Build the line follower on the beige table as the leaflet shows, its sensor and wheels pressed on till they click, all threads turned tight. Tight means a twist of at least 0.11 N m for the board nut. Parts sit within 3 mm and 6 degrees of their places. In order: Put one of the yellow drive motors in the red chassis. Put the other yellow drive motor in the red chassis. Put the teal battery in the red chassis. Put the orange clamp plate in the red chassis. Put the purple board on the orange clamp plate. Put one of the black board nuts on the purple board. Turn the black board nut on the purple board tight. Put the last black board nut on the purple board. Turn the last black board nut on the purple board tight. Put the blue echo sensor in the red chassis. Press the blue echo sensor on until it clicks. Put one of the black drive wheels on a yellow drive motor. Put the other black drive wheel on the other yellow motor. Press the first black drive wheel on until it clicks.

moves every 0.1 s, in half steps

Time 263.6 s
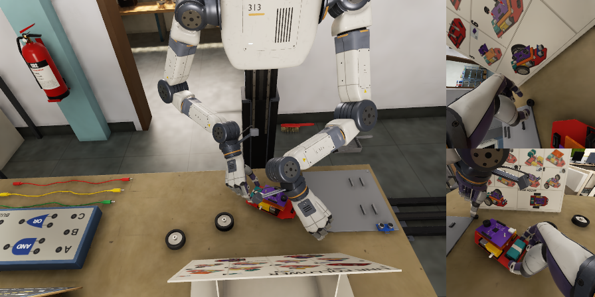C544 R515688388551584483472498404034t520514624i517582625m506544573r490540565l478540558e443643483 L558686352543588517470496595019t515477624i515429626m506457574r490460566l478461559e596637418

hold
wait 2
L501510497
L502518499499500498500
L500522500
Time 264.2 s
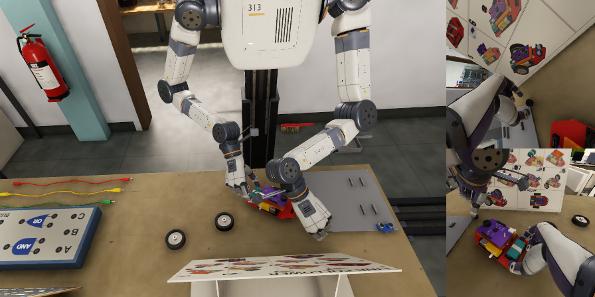C544 R515688388551584483472498404034t520514624i517582625m506544573r490540565l478540558e443643483 L558687352544588517470497595019t515477624i515429626m506457574r490460566l478461559e595637419

L500520500
L500518500498502501500
L502516499
L502512499
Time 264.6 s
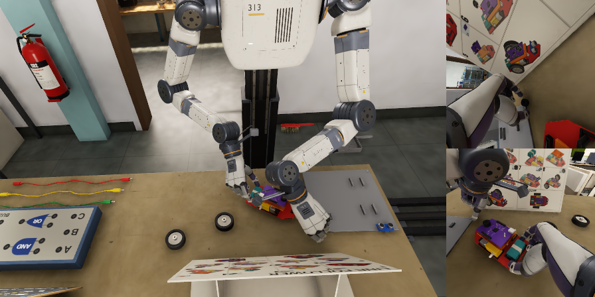C544 R515688388551584483472498404034t520514624i517582625m506544573r490540565l478540558e443643483 L558690353544588516471497596019t515477624i515429626m506457574r490460566l478461559e595638420

L501510497499500498500
hold
hold
hold
L500502500501498502500
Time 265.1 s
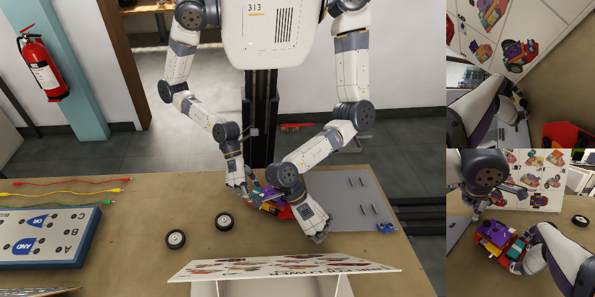C544 R515688388551584483472498404034t520514624i517582625m506544573r490540565l478540558e443643483 L558692353545588515471498596019t515477624i515429626m506457574r490460566l478461559e595638420

L497502499501496502500
hold
hold
hold
Lt500494500i500507499
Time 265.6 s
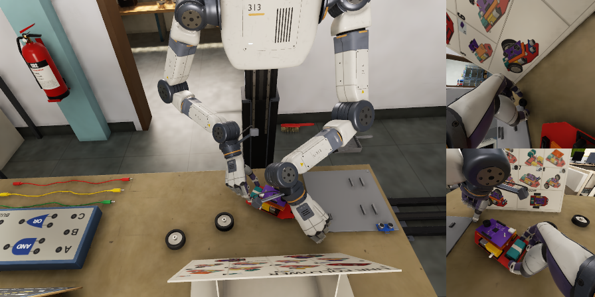C544 R515688388551584483472498404034t520514624i517582625m506544573r490540565l478540558e443643483 L558692353544589516469498595019t515477624i515429626m506457574r490460566l478461559e594638420

Lt500490500
Lt500496500i500506500
Lt500496500i500504500
Lt499497500i500504500
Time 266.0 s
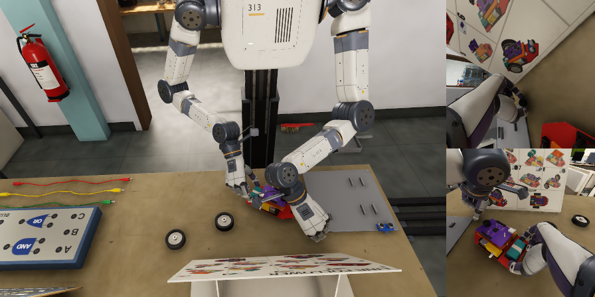C544 R515688388551584483472498404034t520514624i517582625m506544573r490540565l478540558e443643483 L558692353544589516469498595009t515470624i515435625m506457574r490460566l478461559e594638420

Lt500498499i500502499
Lt500494498i501507498m500500498r500500498l501499499
Lt501489497i502511497m500500497r500500497l501499497
Lt501489497i502512497
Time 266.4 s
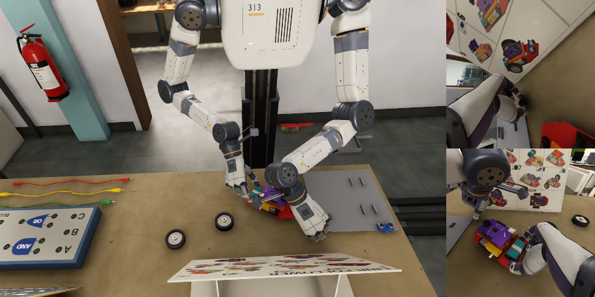C544 R515688388551584483472498404034t520514624i517582625m506544573r490540565l478540558e443643483 L558692353544589516469498595005t515468623i516439625m506457573r490460565l479461558e594638420

Lt501489497m500500497r500500497
Lt501489497m500500497r500500497l500500498
Lm500500497l500500498
Lm500500497r500500497l500499498
hold
Lm500500497r500499497l500499498
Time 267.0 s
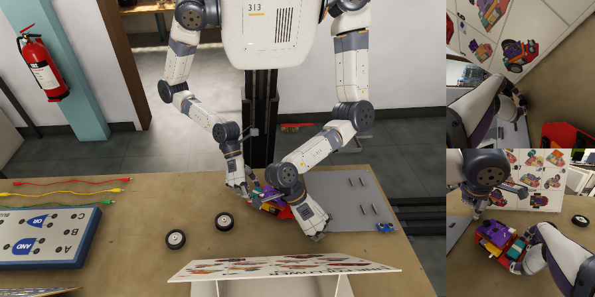C544 R515688388551584483472498404034t520514624i517582625m506544573r490540565l478540558e443643483 L558692353544589516469498595004t515467624i516439625m506456567r490460559l479459554e594638420

hold
L499498498m500500497r500499498l500499498
L498478501501508502500
L496456505500518504500m500499498r499499498l500499498
L491440512498536508500
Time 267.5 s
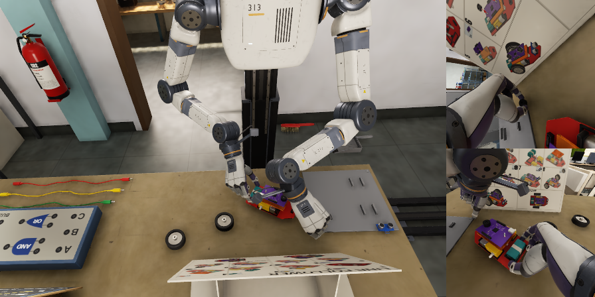C544 R515688388551584483472498404034t520514624i517582625m506544573r490540565l478540558e443643483 L558688353543589514475497597004t515467624i516439625m506456564r490459557l478458552e597638420

L481438520498554513500
L475444528501566513500t502489497m500499499r500498499e585488512
L470452533502570515500e581482509
L465460536504570516500e576478508
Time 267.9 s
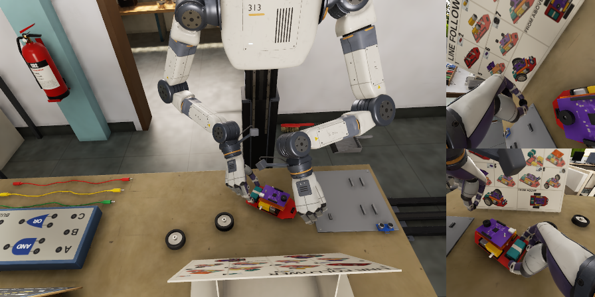C544 R515688388551584483472498404034t520514624i517583625m506544573r490540565l478540558e443643483 L553676358537593496515498599005t516467624i516439625m507455563r490457556l478458551e612636423

L463466537506568515500e567476508
L460472539508570514500e560472501
L460478539508570514500
L458484540510570513500
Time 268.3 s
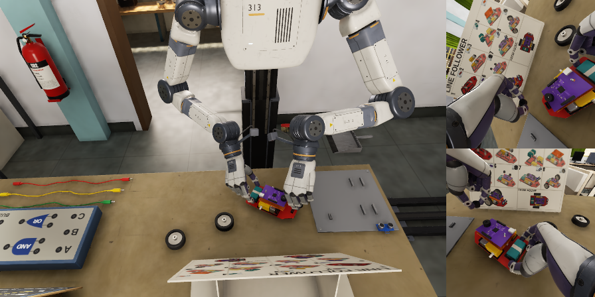C544 R515688388551584483472498404034t520514624i517582625m506544573r490540565l478540558e443643483 L545670365524596485559498581005t516467624i516439625m507455563r490457555l478458550e624631423

L457486538511568512500
L457490538515570510500
L458494535517570509500
L459498533516570507500
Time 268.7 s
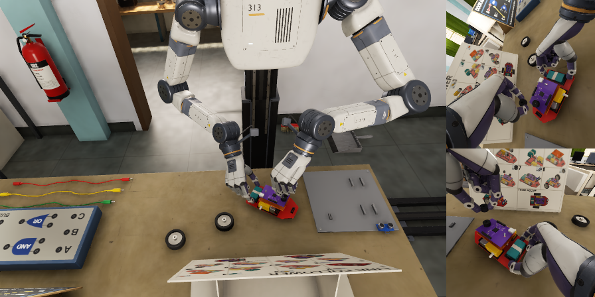C544 R515688388551584483472498404034t520514624i517582625m506544573r490540565l478540558e443643483 L537668372512598484586497550005t516467624i516439625m507455563r490457555l478458550e630624419

L460502532516568507500
L463506528516568505500
L465510524517568502500
L470516519516568500500
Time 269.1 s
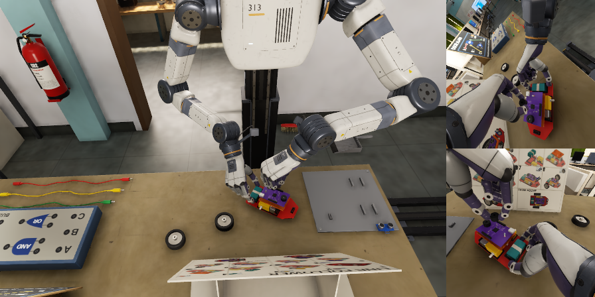C544 R515688388551584483472498404034t520514624i517583625m506544573r490540565l478540558e443643483 L529668379503600491600498506005t516467624i516439625m507455563r490457555l478458550e627618411

L474522515515564498500
L483528510512548498500
L489532504508530498500
L496524500
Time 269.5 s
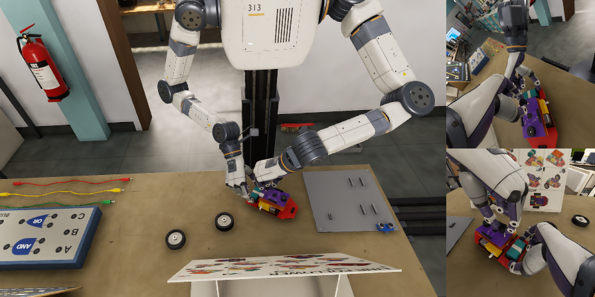C544 R515688388551584483472498404034t520514624i517582625m506544573r490540565l478540558e443643483 L525673383502600499594498466005t516467624i516439625m507455563r490457555l478458550e620617405

hold
hold
hold
L499504498503500501500
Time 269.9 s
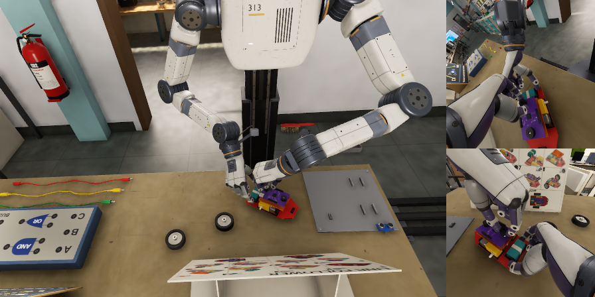C544 R515688388551584483472498404034t520514624i517582625m506544573r490540565l478540558e443643483 L525675383502600499594498465005t516467624i516439625m507455563r490457555l478458550e619618405

L498508497
L498508497503502501500
L498506497503502501500
hold
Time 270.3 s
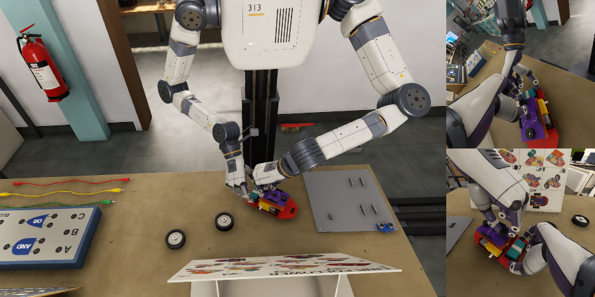C544 R515688388551584483472498404034t520514624i517582625m506544573r490540565l478540558e443643483 L524676383501600501593499464005t516467624i516439625m507455563r490457555l478458550e618618405

hold
hold
L501500497
hold
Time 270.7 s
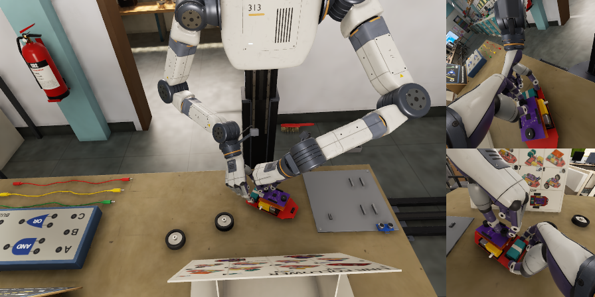C544 R515688388551584483472498404034t520514624i517582625m506544573r490540565l478540558e443643483 L524676383501600501593499464005t516467624i516439625m507455563r490457555l478458550e618618405

L501502497
L501506497
L501508497
L499508498498500501500
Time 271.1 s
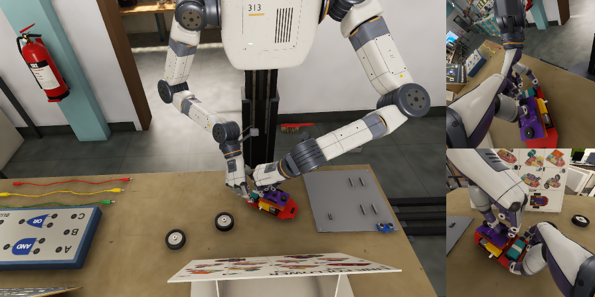C544 R515688388551584483472498404034t520514624i517582625m506544573r490540565l478540558e443643483 L525676383502600501593499464005t516467624i516439625m507455563r490457555l478458550e618619405

hold
L500504500
Lt500490497
L499502498
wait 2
Lt501496499i501504499m500500501r500500501l500500501
Lt500504500i500496500m500500502r500501502
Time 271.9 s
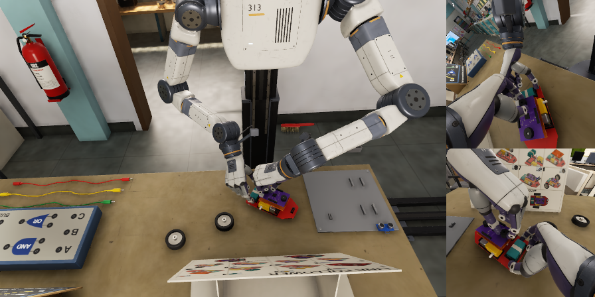C544 R515688388551584483472498404034t520514624i517582625m506544573r490540565l478540558e443643483 L525677383501600500593499464005t516467624i516439625m507455563r490457556l478458551e618619405

Lt500505500i500495500m500500503l500501502
Li499496500m500500503r500501502l501501502
Lt501502500r500500502l501501502
Lm500500502r500500502
Lt502499500i500501500l500500501
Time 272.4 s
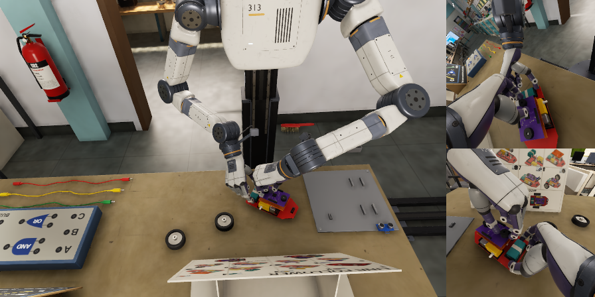C544 R515688388551584483472498404034t520514624i517582625m506544573r490540565l478540558e443643483 L524677383501600500593499464012t516472624i515434625m507455567r490458559l478459553e618619405

Lt501495499i501505499m500500502r500500501l500500501
Lt500490498i501511498r500500501
Lt500487497i502513497
Lt497489498i501511498l500500501
Lm500500501r500500501
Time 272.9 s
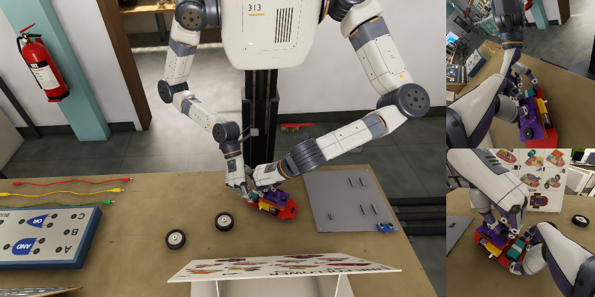C544 R515688388551584483472498404034t520514624i517582625m506544573r490540565l478540558e443643483 L525677383501600500593499464005t516467624i516439625m507455568r490458560l478459554e618619405

Lt497489497i502510497
Lt497488497i504511496
Lt497488497i505511496
Lt497487497
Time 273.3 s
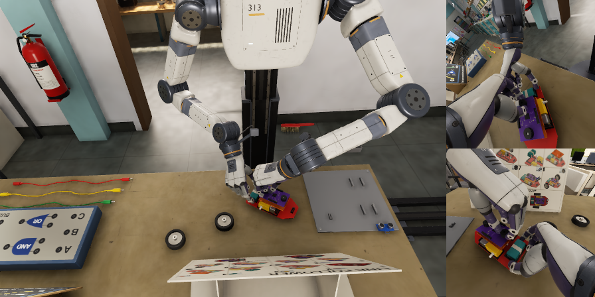C544 R515688388551584483472498404034t520514624i517582625m506544573r490540565l478540558e443643483 L525677383501600500593499464004t513467624i519441625m507455569r490458561l478459555e618619405

Lt498486497i503511497
Lt499486497i501511497
Li500511497
Lt496497500i502501500
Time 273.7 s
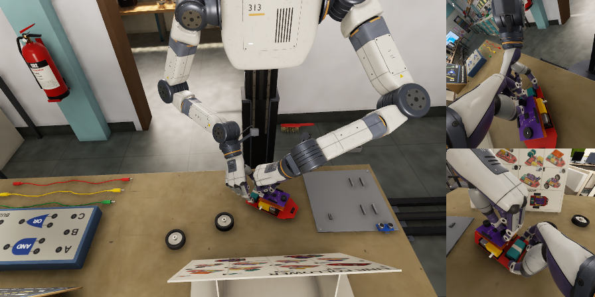C544 R515688388551584483472498404034t520514624i516583625m506544573r490540565l478540558e443643483 L525677383501600500593499464000t507464624i524444625m507455569r490458561l478459555e618619405

Lt495500500i505498500
Lt495501500i504497500
Lt500503499i501495500
Lt507506499i494493500
